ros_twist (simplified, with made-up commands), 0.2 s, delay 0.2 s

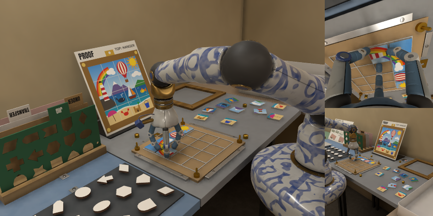R 443 245 851, 1 0 -100, 78 -62 1, 45, tips 0 -31 147, 25 15 147, -26 16 147. Base. Camera -178 769 1321, 71 -59 -37, -66 -75 -6

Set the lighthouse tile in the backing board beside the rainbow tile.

twist: {linear: {x: 0.000, y: 0.000, z: 0.000}, angular: {x: 0.00, y: 0.00, z: 0.00}}
gripper: {position: 0.056}
thumb: {thumb_x: 0.000, thumb_y: 0.000, thumb_z: 0.000}
index: {index_x: 0.006, index_y: 0.000, index_z: -0.003}
middle: {middle_x: -0.003, middle_y: 0.005, middle_z: -0.002}
cmd_vel: {linear: {x: 0.000, y: 0.000}, angular: {z: 0.00}}
